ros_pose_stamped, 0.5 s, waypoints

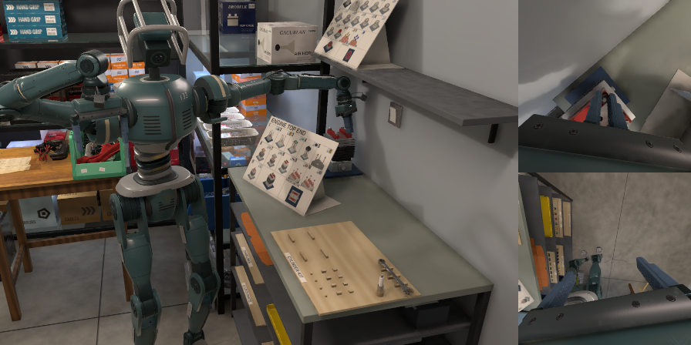R 360 -299 418, 0 0 -100, 0 -100 0, 110. L 182 828 201, 28 6 -96, 29 -96 2, 12. Base. Camera 1558 -638 842, -75 53 -40, 58 82 1
right_pose: {position: {x: 0.3597, y: -0.2986, z: 0.4176}, orientation: {x: -1.000, y: 0.000, z: 0.001, w: 0.000}}
right_gripper: {position: 0.1100}
left_pose: {position: {x: 0.1820, y: 0.8282, z: 0.2015}, orientation: {x: -0.978, y: -0.149, z: -0.146, w: 0.010}}
left_gripper: {position: 0.0124}
base: {forward: 0.0000, left: 0.0000, turn_left: 0.000}

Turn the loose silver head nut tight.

right_pose: {position: {x: 0.3595, y: -0.2983, z: 0.4176}, orientation: {x: -1.000, y: 0.000, z: 0.001, w: 0.000}}
left_pose: {position: {x: 0.1809, y: 0.8299, z: 0.2035}, orientation: {x: -0.974, y: -0.173, z: -0.144, w: 0.018}}
left_gripper: {position: 0.0277}
